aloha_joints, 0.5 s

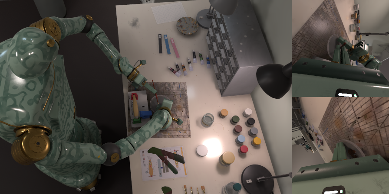R joints 58 2 -58 49 86 -50 -123, 611 79 17, 27 69 -67, -24 -63 -74, 0. L joints 38 47 -62 108 8 -32 127, 537 132 63, 75 -49 -44, 12 -56 82, 4. Torso joints 286. Base. Camera 422 -522 1354, 5 43 -90, 100 -6 3
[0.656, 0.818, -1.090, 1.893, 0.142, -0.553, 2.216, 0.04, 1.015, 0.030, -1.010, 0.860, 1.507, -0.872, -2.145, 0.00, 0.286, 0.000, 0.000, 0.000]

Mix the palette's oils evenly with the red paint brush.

[0.649, 0.826, -1.086, 1.899, 0.147, -0.551, 2.209, 0.00, 1.016, 0.013, -1.010, 0.822, 1.511, -0.872, -2.164, 0.00, 0.285, 0.000, 0.000, 0.000]
